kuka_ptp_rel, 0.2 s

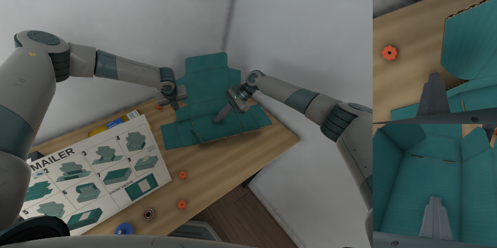R joints 66 27 -83 63 109 -71 -86, 658 -98 819, -21 54 -82, 93 37 0, 0. L joints 88 24 -118 90 71 -51 97, 690 106 837, 28 -9 -95, 32 -93 18, 0. Torso joints 762. Base. Head 5 53. Camera 125 9 1479, 60 5 -80, 9 -100 0

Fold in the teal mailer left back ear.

R: PTP_REL {A1 -0.01, A2 -0.22, A3 0.05, A4 -0.56, A5 0.11, A6 -0.19, A7 -0.31}
L: PTP_REL {A1 -0.54, A2 -0.92, A3 0.30, A4 3.28, A5 -4.41, A6 -1.22, A7 5.77}
SET_base({forward -0.1, left 0.3, turn_left 0.06})
